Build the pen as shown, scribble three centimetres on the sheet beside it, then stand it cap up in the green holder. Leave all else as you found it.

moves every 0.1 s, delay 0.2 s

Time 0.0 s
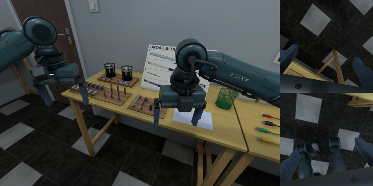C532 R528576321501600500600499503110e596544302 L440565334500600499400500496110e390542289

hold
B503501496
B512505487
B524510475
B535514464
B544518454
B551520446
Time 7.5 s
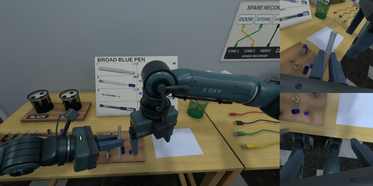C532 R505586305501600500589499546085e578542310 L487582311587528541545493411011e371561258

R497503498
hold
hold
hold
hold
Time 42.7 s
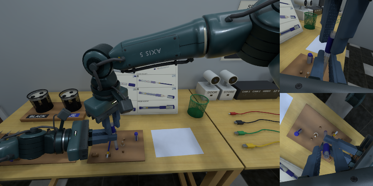C532 R479578319500600501440501420024e551506303 L480584319594518528529500404011e371551262

R500477500
R500478501500498500500 L499500499499500499500
R497485507500488500500 L493499494494500498500
R494494516500476500500 L486498487489501497500
R490498525500461499500e486515507 L478496478482503496500
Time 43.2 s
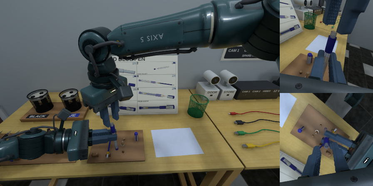C532 R479567319500600501443501418024e551503301 L480584319594517528529498404011e370550261

R488498533500449499500e481519507 L472495472476504495500
R487499534500445500500 L469495469474504494500
R487501533500445500500 L470495470475504494500
R490511526501447500500 L476495476479504495500
R493525518501450500500 L482496482484503496500
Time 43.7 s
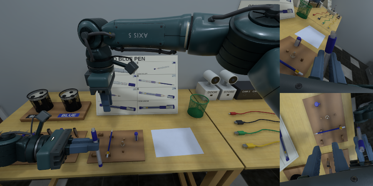C532 R474566335500600500522500403024e541514305 L466582306597517517522459411011e365545243

R496538510501454500500 L490498490491502498500
R499546503501456500500
R500549500501457500500 L500500500
R500548501501459501500
R500540500500467501500
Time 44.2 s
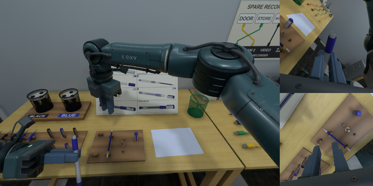C532 R471584341500600500591500458024e539528309 L459580299598515510517442420011e364546237

R500529500500476500500
R499515500501486500500
R499505500
hold
hold
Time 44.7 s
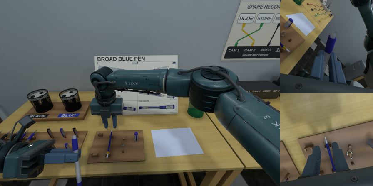C532 R471600341499600500600501503024e539536310 L459580299598515510517442420011e364546237

R501509499500500499496
R501519499
R500521499499500500500e498508500
R500518500
R500510500
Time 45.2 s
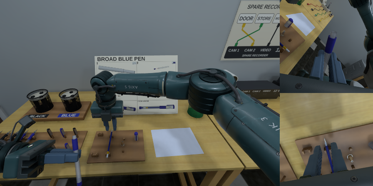C532 R471606341500600500600500503020e538539310 L459580299598515510517442420011e364546237

hold
R501500500
R501500500500500500494
R500500500
hold
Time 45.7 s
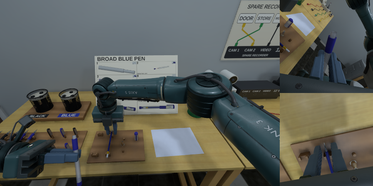C532 R471609341500600500600500503020e538540310 L459580299598515510517442420011e364546237

R500500500500500500495
hold
R500500500500500500497
hold
hold
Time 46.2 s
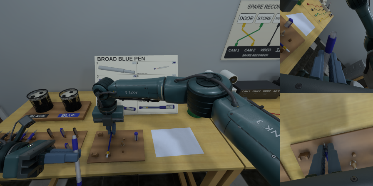C532 R471609341500600500600500503005e538540310 L459580299598515510517442420011e364546237

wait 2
R500491500 L504501499492500498500
R499480501501499500500 L510501498483500496500
R498467505502496500500 L516501498473499494500
R497457507504492500500 L520501498465500493500
R496453508505490500500 L521502498463500492500
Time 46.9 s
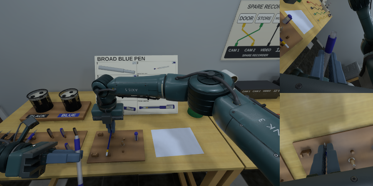C532 R471603341500600501600500505005e538536310 L462580299599512508514428432011e365546241

R495455507504490501500 L521502499464500492500
R496466503503493501500 L522501504472500494500
R499480500502497500500 L521500510481500496500
R500491500 L517500512490500498500
L512500511
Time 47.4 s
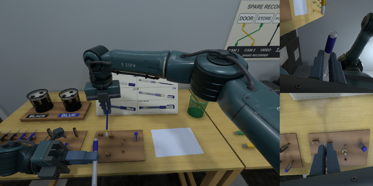C532 R469581345498600508598500520005e538526308 L474581299600502503502401486011e368547256

L506500506
L501500502
hold
hold
R510501500500509501500 L500500500
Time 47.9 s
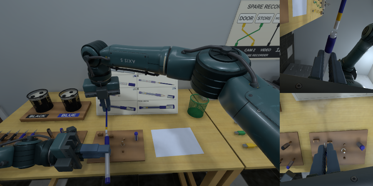C532 R469580345499600508598500520005e537525308 L478581303600501503501400492011e370548261

R519501499499518502500
R517501498499515501500
R509501497500508500500
R505500498500503500500
R503500499500499500500
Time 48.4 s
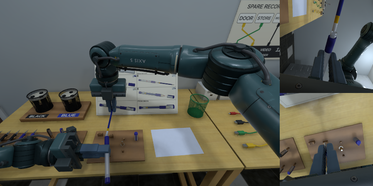C532 R475580344499600508600501500005e545524309 L478581303600501503501400492011e370548261

R495500498500492499500
R487500497500486499500
R485500495499485499500
R487501494499487499500
R492501493500492499500
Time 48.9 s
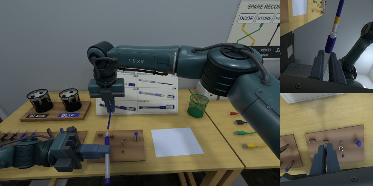C532 R472580343498600508599501515005e542525309 L479581302600501502501400492011e370548261

R497501493
hold
hold
hold
R498501502
R497500508
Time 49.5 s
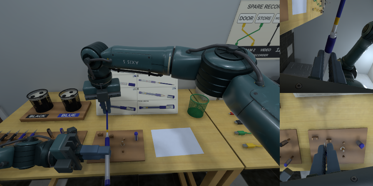C532 R470580342498600509598500521005e540525308 L479581302600501502501400492011e370548261

R498500507
hold
hold
R509500501500511501500
R517499501500520502500
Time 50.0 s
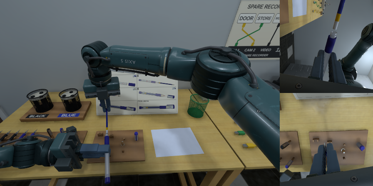C532 R469580344499600508598500522005e538526308 L478581303600501503501400492011e370548261

R516499500500516502500
R509500497500508500500
R506500498
R504500500500499500500
R495500499500492500500
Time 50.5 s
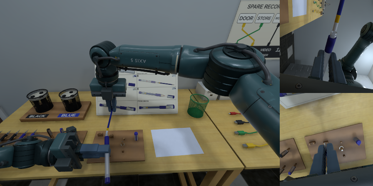C532 R475580344499600508600501500005e545524309 L478581303600501503501400492011e370548261

R486500497500486499500
R484501495500485498500
R487501494500488499500
R493501494499493499500
R497501494e499497498
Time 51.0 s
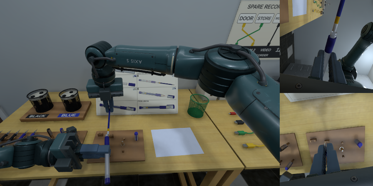C532 R471580343499600509598500518005e540525309 L479581303600501503501400492011e370548261

hold
R499501496499500500500
R500501496
hold
hold
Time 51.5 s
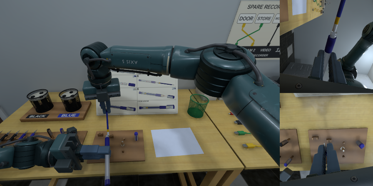C532 R469580342498600509598500522005e540524308 L479581302600501502501400492011e370548261

R498500503
R497500509
R498500508 L499500502500499500500
L500500500
hold
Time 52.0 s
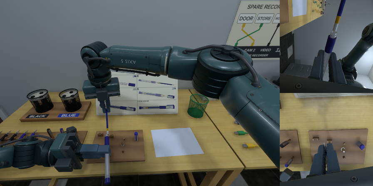C532 R469580344499600507598500522005e537525308 L478581303600501503501400492011e370548261

hold
R509500499500511501500
R517500498500521502500
R515500498500517502500
R508500497500509501500
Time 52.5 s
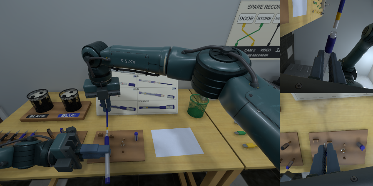C532 R471580344499600508599501511005e542524309 L478581303600501503501400492011e370548261

R505500498
R504500500500500500500
R495500499500492499500
R486500497500486498500
R484501496500485498500
